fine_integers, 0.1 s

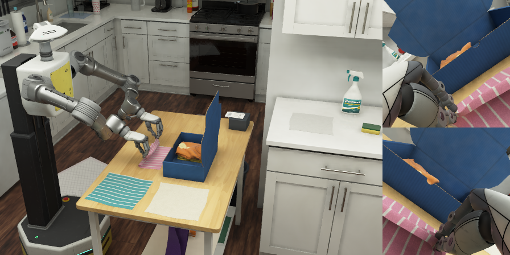R 606 -105 73, 26 -1 -97, 96 -3 26, 0, tips 17 42 136, 25 54 136, 6 49 135, -11 52 132. L 613 100 73, 27 -1 -96, -96 3 -27, 0, tips 17 -42 135, 25 -54 135, 6 -52 136, -11 -52 132. Base. Camera 1264 -2031 1245, -19 87 -45, 98 21 0
60570,-10513,7271,21115,20450,2726,0,1698,4187,13554,2523,5376,13561,605,4880,13456,-1119,5181,13167,61330,10027,7252,-20470,21111,-2933,0,1716,-4243,13457,2524,-5432,13491,590,-5243,13605,-1111,-5172,13178,0,0,0

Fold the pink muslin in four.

58670,-10408,7426,21365,20693,2266,0,1859,5678,13055,2301,4573,13261,656,4830,13369,-1120,5176,13168,59470,10105,7340,-20723,21410,-2331,0,1812,-5302,13128,2393,-5029,13317,632,-4911,13391,-1112,-5168,13179,5,8,1
